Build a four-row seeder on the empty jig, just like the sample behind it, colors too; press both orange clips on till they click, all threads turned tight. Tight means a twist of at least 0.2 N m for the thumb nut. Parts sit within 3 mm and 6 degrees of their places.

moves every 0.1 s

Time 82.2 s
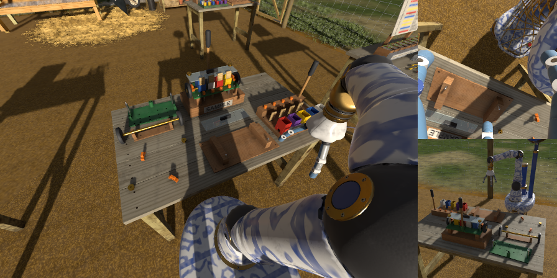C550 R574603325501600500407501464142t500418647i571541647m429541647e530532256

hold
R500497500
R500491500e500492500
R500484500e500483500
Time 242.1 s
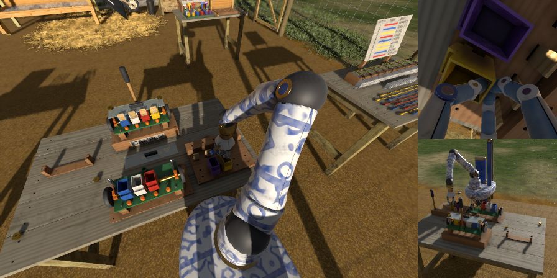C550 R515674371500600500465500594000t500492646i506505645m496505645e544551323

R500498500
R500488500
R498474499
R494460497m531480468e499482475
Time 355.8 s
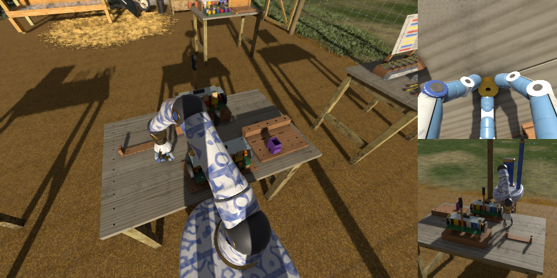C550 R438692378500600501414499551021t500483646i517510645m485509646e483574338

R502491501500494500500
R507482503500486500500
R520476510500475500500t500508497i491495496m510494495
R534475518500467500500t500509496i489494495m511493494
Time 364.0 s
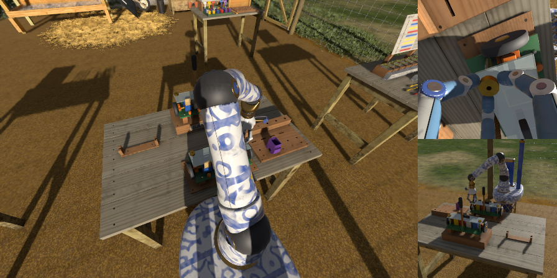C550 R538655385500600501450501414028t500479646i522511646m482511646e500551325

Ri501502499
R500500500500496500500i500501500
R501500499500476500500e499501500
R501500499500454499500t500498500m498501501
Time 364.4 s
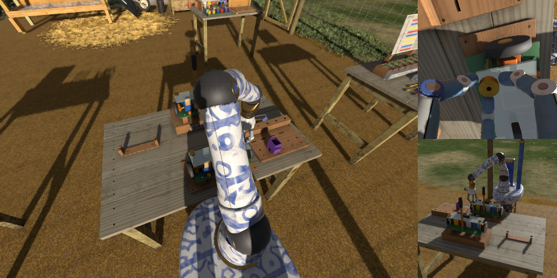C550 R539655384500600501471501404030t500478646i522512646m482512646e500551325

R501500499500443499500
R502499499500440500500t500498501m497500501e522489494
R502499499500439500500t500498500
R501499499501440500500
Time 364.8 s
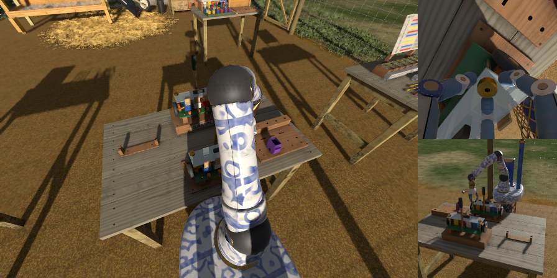C550 R539655384501600500555500416033t500475647i522512646m479512646e507548324

R500500499501441500500
R500499499500440500500
R500500500500439500500m500501500
R500500500500440500500
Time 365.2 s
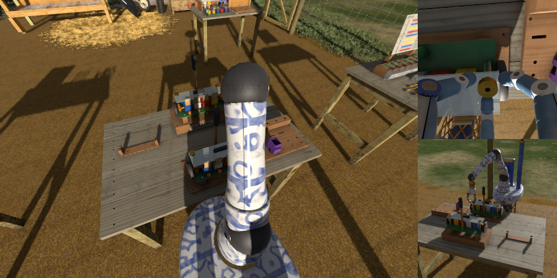C550 R539655384501600501599500488034t500475646i522512646m479512647e514545322

R500500500500441500500
R501499500500440500500
R501499500500440500500
R500500500500440500500
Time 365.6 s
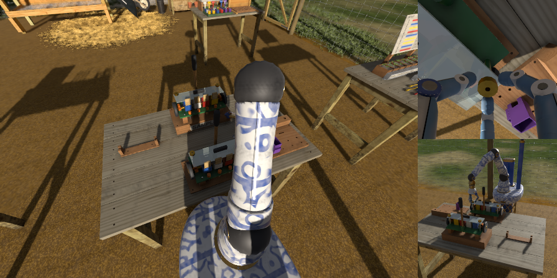C550 R539655384501600501573499568034t500475646i522512646m479513647e519544320

R500500500500440500500
R500500500500440500500
R500500500500440500500
R500500500500440500500
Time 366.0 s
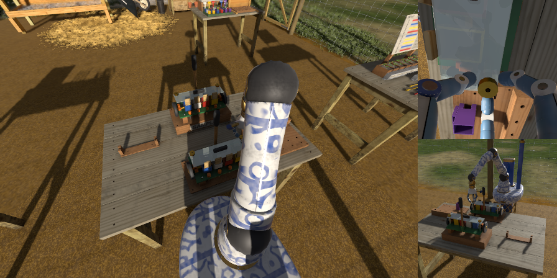C550 R539655384500600501495499600034t500475646i522512646m479513647e525544319

R500499500500440500500
R500499500500440500500
R500500500500440500500
R500500500499440500500
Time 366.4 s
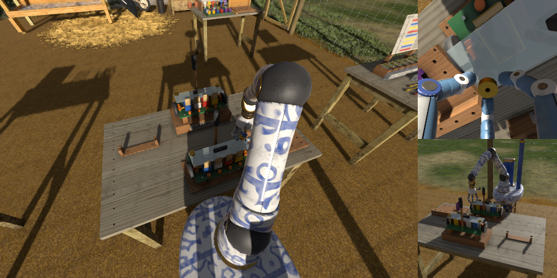C550 R539655384500600501420499560034t500475646i522512646m479513647e531544318

R500500500500440499500
R500500500500440500500
R500500499500440500500
R500500500500440500500
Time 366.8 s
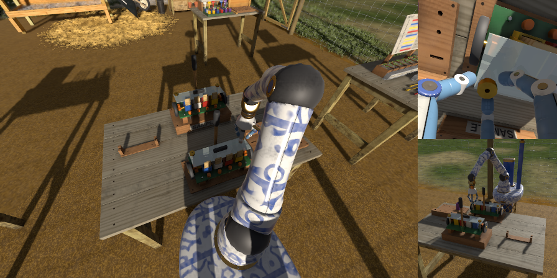C550 R539655384500600501403501477034t500475646i522512646m479513647e536544318

R500500500500440500500
R500499500500440500500
R500499500500440500500
R500500500500441500500t500502500i499499500m502498500
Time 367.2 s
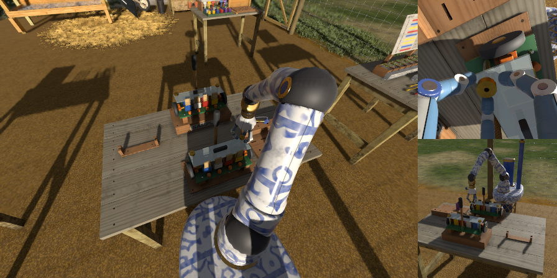C550 R539655384500600500456501410034t500475646i522512646m479513647e542546317

R500500500500448500500t500504500i497498500m504497500e518505498
R500500500500456500500e523507498
R501501499500462500500t500504500i497499500m504497500e532513497
R501500500500476500500t500504500i497499500m504498500e526511497
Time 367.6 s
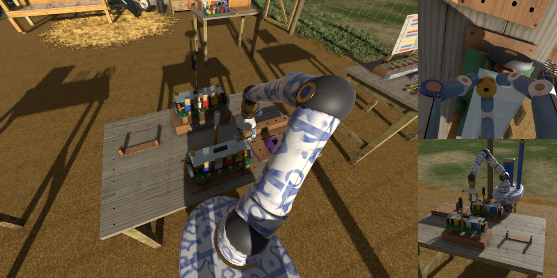C550 R539655384501600501516500401026t500479646i519511646m482510647e552549316

Rt500504501i497499501m505498500
Rt500499500i497498501m501500500
Ri496498500
Ri495497500m500500499
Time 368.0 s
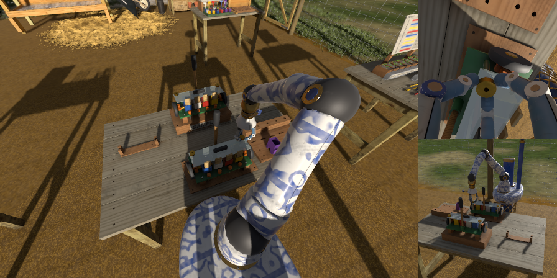C550 R539655384501600501519500402024t500478647i516509647m483510648e555550316

Rt500505498i496498498m506496497
R500500500500504500500t500510497i492496496m511494495e503501500
R500500500500524500500t500513496i488493493m515491493e502501500
R500500500500546500500t500508497i492495495m511494495
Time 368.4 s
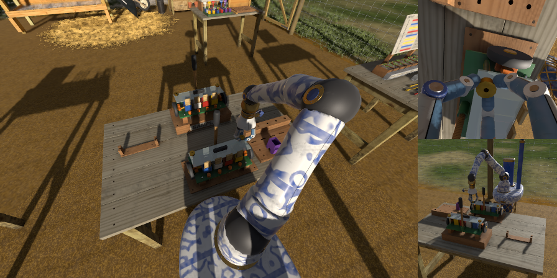C550 R539655384500600500496500400020t500481647i515509646m485510647e555551316

R500500500500558500500t500508497i491495495m510492495
R500500500500560500500t500509496i490494495m512491494
R500500500501560500500t500510496i488494494m512490493
R500500500500561500500m513490493
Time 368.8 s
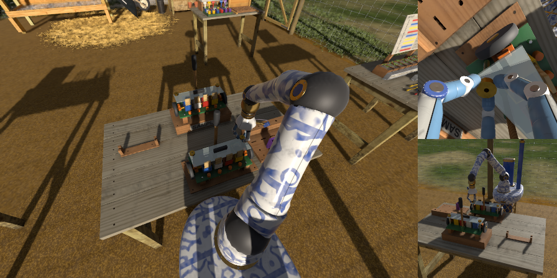C550 R539655384500600501421501439020t500481646i515509646m485510647e548547316

R500500500500560500500t500510496
R501500500500560500500
R501499500500560500500
R501500500500560500500
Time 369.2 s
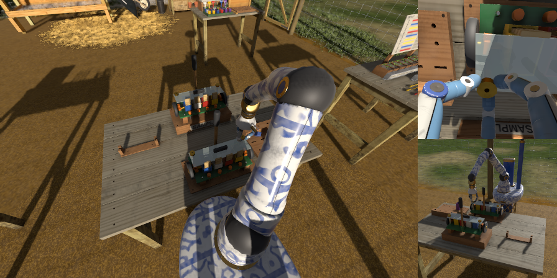C550 R539655384500600501402500521020t500482646i515509646m485511647e541545317

R501500500500560500500
R501500500500560500500
R501500500500561500500
R501500500500560500500
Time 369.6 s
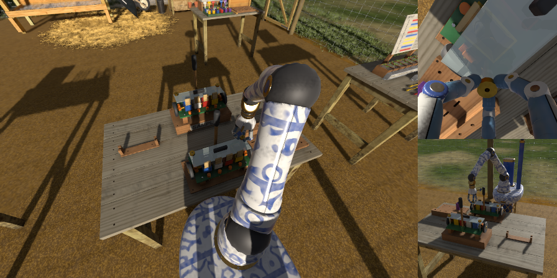C550 R539655384501600501454499589020t500482646i515509646m486511647e535544318

R501500499500560500500
R501500499500560500500
R501500499500560501500i488494494m512488493
R500500499500560501500
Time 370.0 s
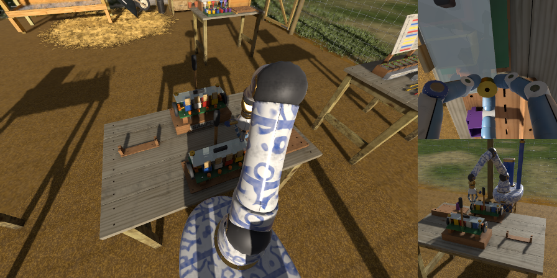C550 R539655384500600501538499593020t500482646i516509647m486511647e529544319

R500500499499560500500
R500500499499560500500i486494494m511488493
R500500499500561500500
R500500499500560500500
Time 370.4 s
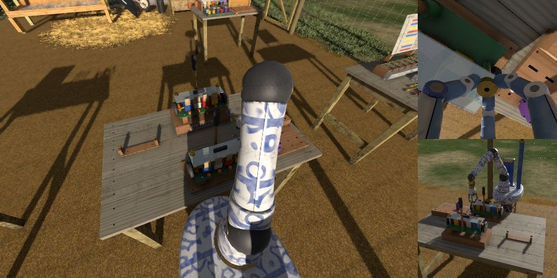C550 R539655384500600501595499530020t500482647i515509647m485510647e523544320

R500500499500560500500
R500500499500560500500
R499500499500560500500
R499500499499560500500e489502503
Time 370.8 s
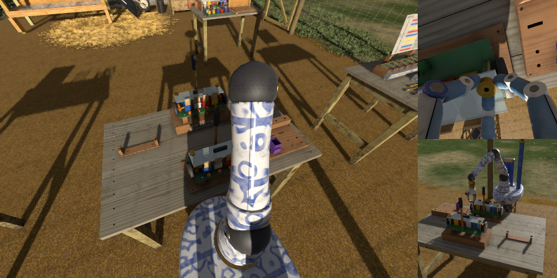C550 R539655384500600501584500446020t500481647i515509647m485510647e517545321

R499500499499560500500
R499500500500560500500
R499500500500560500500
R499500500500560500500
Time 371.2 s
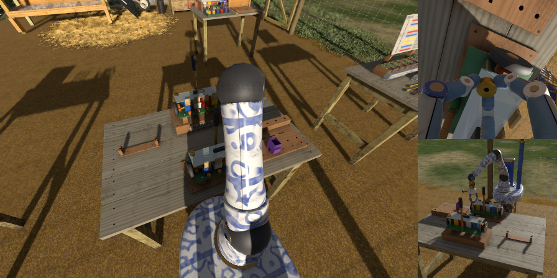C550 R539656384500600501514501401020t500481647i515509647m485510647e512546322

R499501500500560500500t501511495i488495494
R499501500499557500500t501508497i491496496m509492495e469513508
R500500501499537500500t500503499i497499499m503497499e470514508
R499500501500515500500t500499500i501500500m500501500
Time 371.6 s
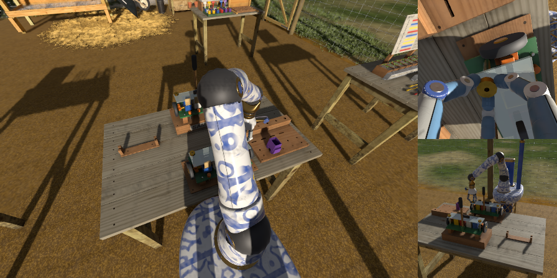C550 R539655384501600501450501413021t500481647i516510647m485511647e502550325

Ri501501500m499500500
Rt500498500m498500500
Rt500498500i501501500m497500500
Rt500494499i505503499m494502499
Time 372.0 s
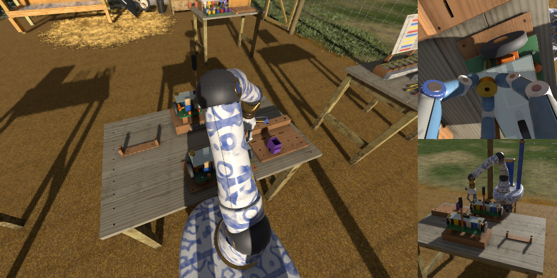C550 R539655384500600501449501414026t500478647i517511647m483511647e501550325

Rt500496499i506503499
Rt500498500i504502500
R500500500500491500500m498500500e494503502
R501500500500469500500
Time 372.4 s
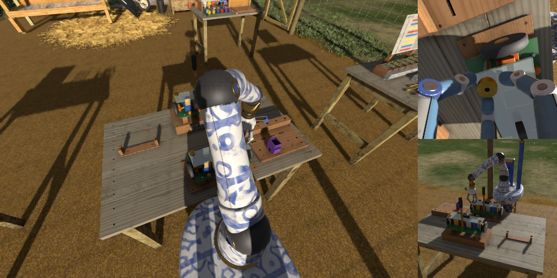C550 R539656384500600501458501409035t500475647i522513647m478513646e500551325

R500500500500449500500
R501500499500441500500
R500499500501440500500i500499500
R499499500501440500500
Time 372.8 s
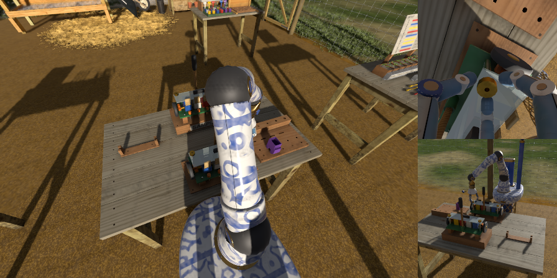C550 R539656384500600500530500405034t500475647i522513647m478512647e506548324

R500499500501440500500
R501500500500440500500
R500500500500440500500
R500500500500440500500
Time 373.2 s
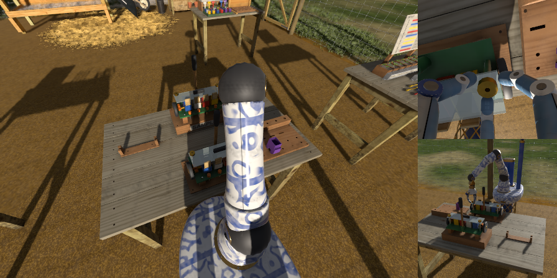C550 R539656384500600500596500473034t500475647i522512647m478512647e513546322

R500499500501440500500
R500499500501441500500
R500500500500440500500
R500500500500439500500
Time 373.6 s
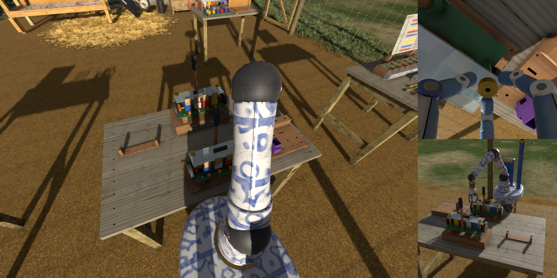C550 R539656384501600501583499556034t500475647i522512647m478512647e519545321

R501500500500440500500
R501500499500440500500
R500500499500440500500
R500499500500440500500
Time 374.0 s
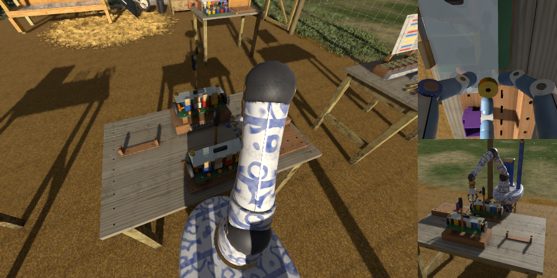C550 R539656384500600501510499599034t500475647i522512647m478512647e524544320

R500499500500440500500
R500500500500439500500
R500500500500440500500
R500500500500440499500
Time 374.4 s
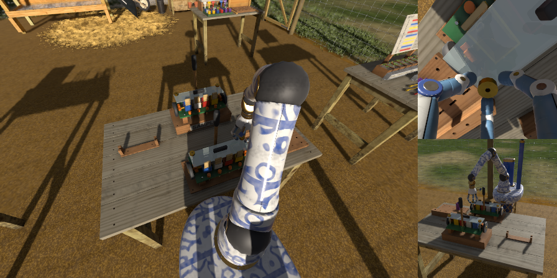C550 R539656384500600501430499571034t500475647i522512647m478512647e530544319

R500500500500440499500
R500500500500440500500
R500500500500440500500
R501500500500440500500
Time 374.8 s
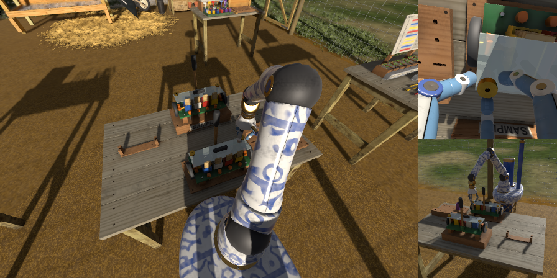C550 R539656384500600501400500493034t500475647i522512647m478512647e535544318

R500500500500440500500
R500499500500439500500
R500499500500439500500e518504497
R500500499500440500500
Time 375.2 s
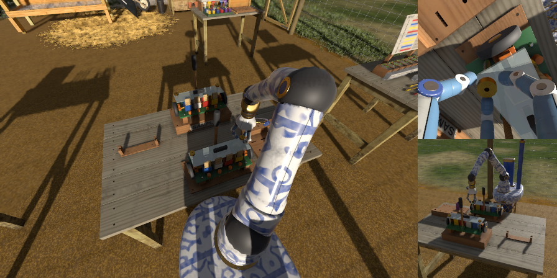C550 R539655384500600501442501419034t500475647i522512647m478512647e542545317

R501500500500440500500t500505500i495498500m504498500
R500500500500440500500e525508498
R500500500500449500500t500506500i495497500m505498500e534513498
R501500500500471500500t500501500i495497500m505498500
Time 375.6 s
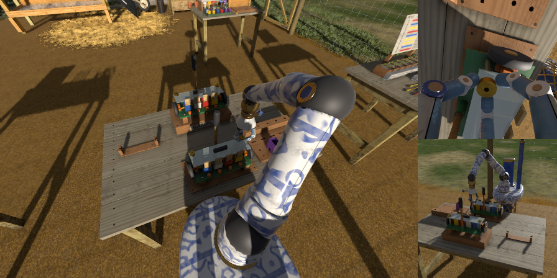C550 R539656384500600500515500401025t500480647i517510647m482511647e552549316

Ri495497500m504497500
Ri495497499m500500499
Rt500503499i497498499m502498499
Rt500508497i493496496m507496497
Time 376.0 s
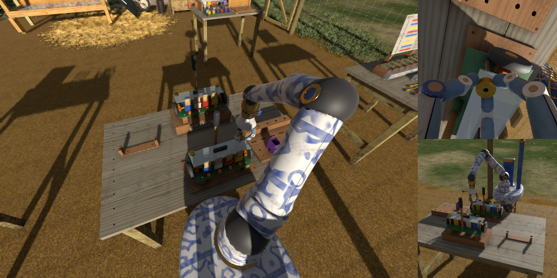C550 R539656384500600500518500402023t500479647i515508647m482510647e554550316

Rt500510496i491495495m511494495
R500500500500509500500e505502499
R500500500500531500500i491495495m509494496e501501499
R500500500500551500500i490495495
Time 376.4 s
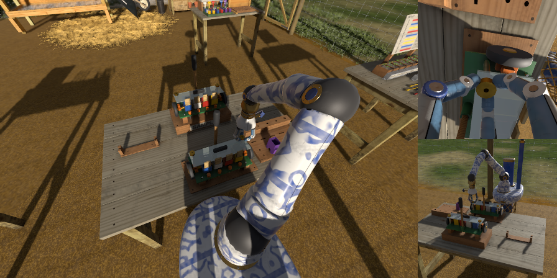C550 R539656384500600500489500401021t500481647i514508647m484510646e555550316

R500499500500559500500t500509496i490494494m510493495
R500499500501560500500t500510496i489493494m511492494
R500499500500560500500i488492493m512491493
R500499500500560500500t500510496
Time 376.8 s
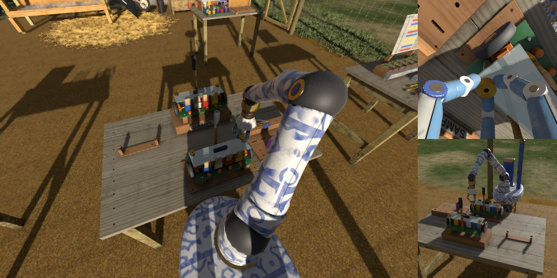C550 R539656384500600501417500444021t500481647i514508646m484510646e547547316

R500499500500561500500
R501499500500560500500
R501499500500560500500
R501499500500561500500
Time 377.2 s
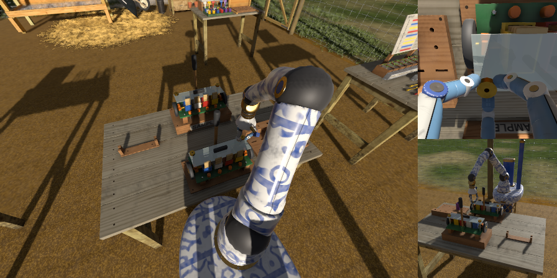C550 R539656384500600501404500528020t500481647i515509646m484511646e540545317

R501499500500560500500
R501499500500560500500
R501499500499560500500
R501500499499560500500
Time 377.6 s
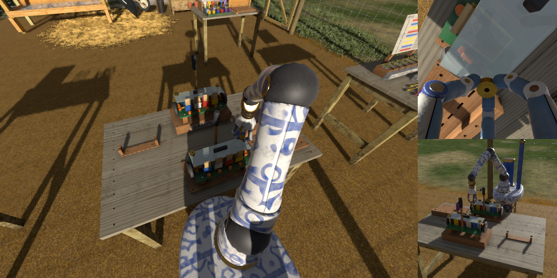C550 R539656384500600501460500592021t500481647i515509647m484511646e534544318

R501500499500560500500i487492493m511490494
R501499499500560500500
R501499499500560500500
R501500499500560500500
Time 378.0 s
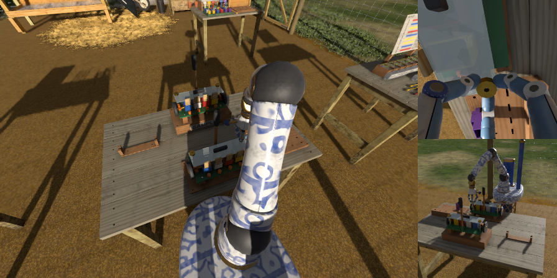C550 R539656384500600501544499590020t500481647i515508647m485510646e528544319

R501500498500559500500
R500500498500560500500
R500500498499560500500i486493493m510490494
R500500499499560500500
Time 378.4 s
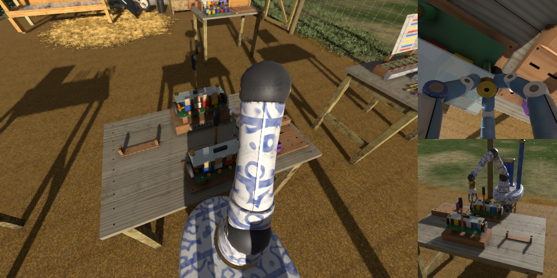C550 R539656384500600501597499524020t500481647i515508647m485510646e522544320

R500500499500560500500
R499500499500560500500
R499500499500560500500
R499500499500560500500
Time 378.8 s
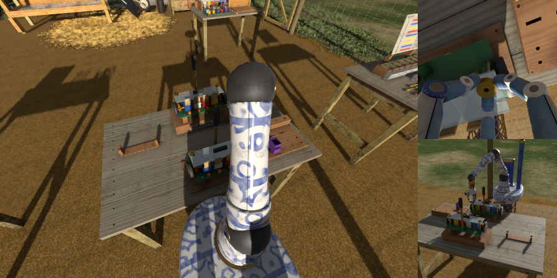C550 R539656384501600501581500441020t500481647i514509647m484510646e516545321

R499500499500560500500e488502502
R499500499499560501500
R499500500499560501500
R499500500500560500500
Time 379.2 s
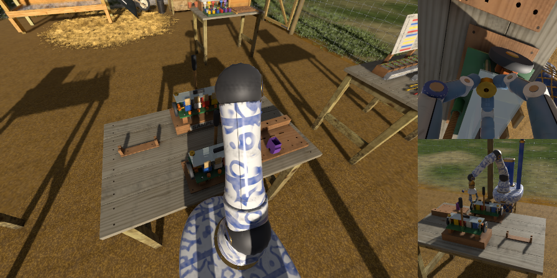C550 R539656384500600501506501400020t500481647i514509646m484510646e511546323

R499500500500560499500e475508505
R499500500499551500500t500506497i492495496m506494496e470512508
R499500501499530500500t500501500i499499500m501499500
R499500501500511500500t500499500i501501500m499500500e488506503
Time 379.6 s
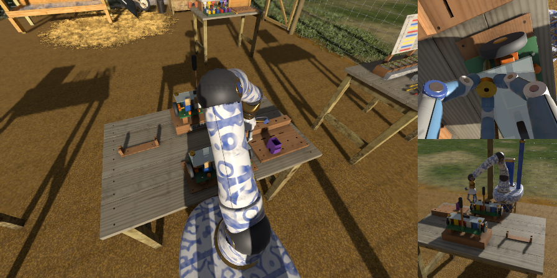C550 R539656384500600501449501414022t500480647i516509647m484511647e501550325

Rt500499500i501501500m499501500
Rt500498499i501501499m498500499
Rt500497500i501501500m497501500
Rt500496500i505503500m495502500
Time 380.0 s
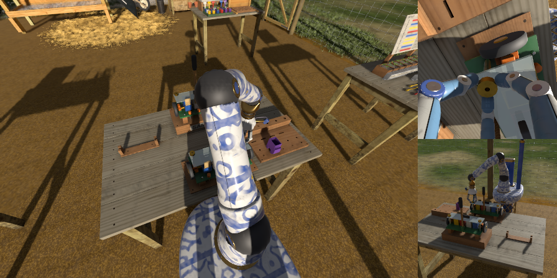C550 R539656384500600501449501414027t500478647i518510647m481511646e500551325

Ri505504499m497501500
Ri506504500m498501500
R501501499
Ri501500500
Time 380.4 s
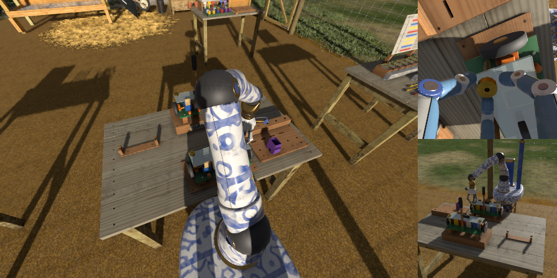C550 R539656384500600501449501414034t500475647i522513646m479512646e500551325

hold
Ri500499501
Rm499500500
R500500500500499500500i500499501
R500500500500480500500e498502501
R500501500500457500500
R500501500500444500500
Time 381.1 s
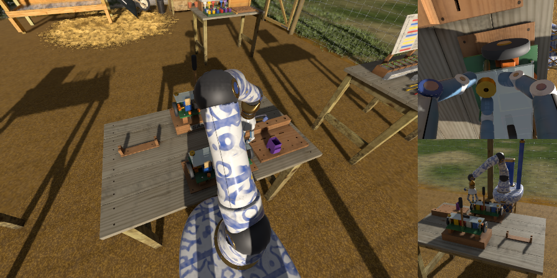C550 R539656384500600500476500403034t500475647i521513646m478512646e501551325

R501500501501440500500
R501500501501439500500
R500500500501439500500i502500501
R500500500500439500500
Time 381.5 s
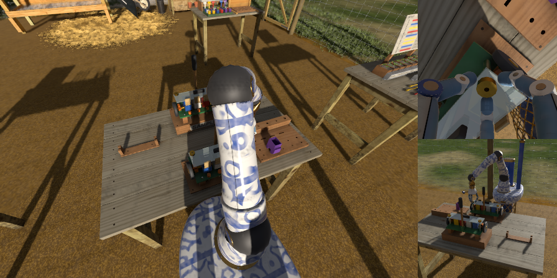C550 R539656384501600501550500413034t500475647i521512647m478512646e508547323

R500500500500440500500m500501501
R500500500500441500500i500500499
R500500500501440500500m501501501
R501500498500439500500
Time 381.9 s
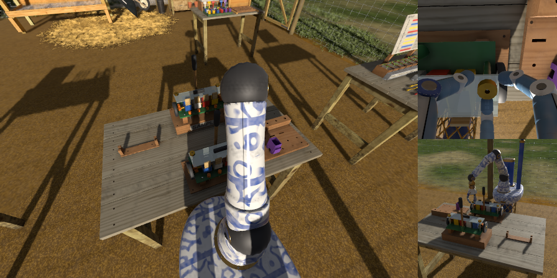C550 R539656385501600502600499493037t500471648i522512647m478512647e514545321

R501501495499439500500t500505498m501501500
R502502489498438500500
R504504485497437500500t500506498m508503499
R509506483497436500500t500506498i496498498m514499497
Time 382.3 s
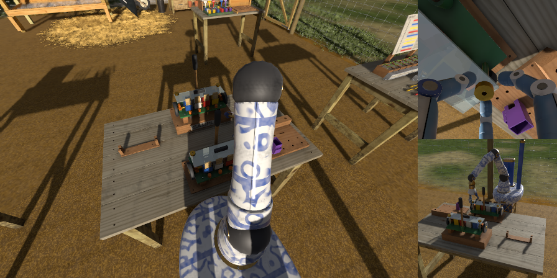C550 R539656384501600501571499571036t500476646i522512646m475514647e520544321

R502500498500437501500t500499500i500501500m504499499e520498497
R499501501499438500500i500501501
R500500500500439500500t500497501m500499501
R500500500500440500500
